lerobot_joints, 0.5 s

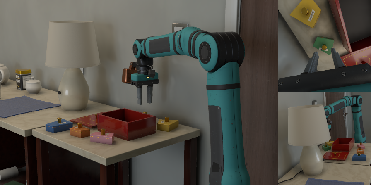R joints 3 3 96 0 80 -8, 688 -34 98, 0 0 -100, -9 100 0, 38. Camera -1001 884 540, 87 -46 -21, -47 -88 0
{"j1.pos": 3.1, "j2.pos": 3.1, "j3.pos": 96.5, "j4.pos": 0.1, "j5.pos": 80.2, "j6.pos": -8.2, "grip.pos": 35}

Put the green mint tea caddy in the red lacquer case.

{"j1.pos": 3.2, "j2.pos": 3.7, "j3.pos": 101.2, "j4.pos": 0.2, "j5.pos": 74.9, "j6.pos": -8.3, "grip.pos": 25}
